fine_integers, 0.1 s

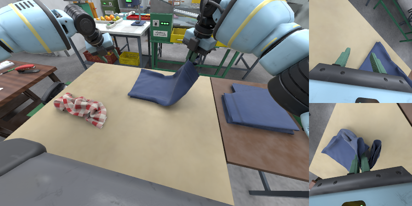R 676 -36 199, 8 15 -98, -56 -81 -17, 7. L 690 366 173, 49 1 -87, 42 -88 23, 60. Base. Camera 209 17 443, 63 14 -77, 22 -98 0
67596,-3607,19891,-28373,8770,-538,661,68973,36571,17332,28327,7334,7513,5992,0,0,0

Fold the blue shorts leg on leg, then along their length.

67591,-3620,19928,-28363,8800,-542,444,68963,36571,17338,28327,7334,7514,5992,0,660,-2
